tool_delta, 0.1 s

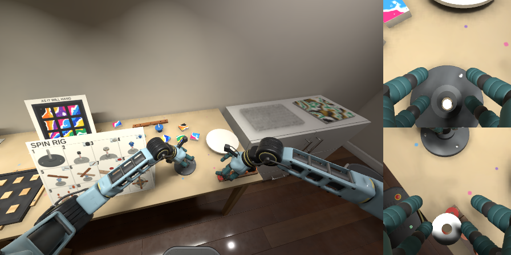R 141 512 284, -44 87 22, 45 0 89, 53, tips 19 -35 131, 19 34 131, -19 24 134, -19 -25 135. L -27 560 376, 44 81 39, 66 0 -75, 41, tips 19 28 131, 19 -29 131, -19 -29 131, -19 29 132. Base. Head 0 43. Camera 628, 0 68 73, 100 0 0

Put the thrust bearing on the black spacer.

R500500500500500500501t500500500i500500500m500490498r500510498 L533499453500501501499t500500500i500500500m500500500r500500500 B500500500
